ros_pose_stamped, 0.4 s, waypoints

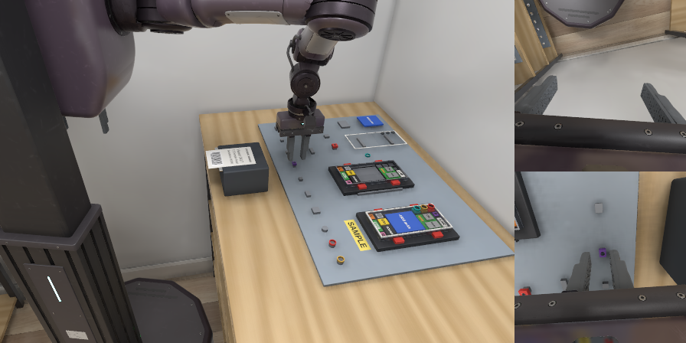R 219 -483 47, 0 0 -100, -29 96 0, 24. L 282 122 51, 0 0 -100, 0 100 0, 110. Base. Camera -590 -437 588, 80 6 -60, 9 -100 2
right_pose: {position: {x: 0.2190, y: -0.4832, z: 0.0473}, orientation: {x: 0.144, y: -0.990, z: 0.001, w: 0.001}}
right_gripper: {position: 0.0240}
left_pose: {position: {x: 0.2816, y: 0.1217, z: 0.0506}, orientation: {x: 0.000, y: -1.000, z: -0.001, w: 0.001}}
left_gripper: {position: 0.1100}
base: {forward: 0.0000, left: 0.0000, turn_left: 0.000}

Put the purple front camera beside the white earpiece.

right_pose: {position: {x: 0.2186, y: -0.4790, z: 0.0427}, orientation: {x: 0.144, y: -0.990, z: -0.001, w: 0.001}}
left_pose: {position: {x: 0.2814, y: 0.1218, z: 0.0507}, orientation: {x: 0.000, y: -1.000, z: 0.000, w: 0.001}}
base: {forward: 0.0001, left: 0.0000, turn_left: 0.000}
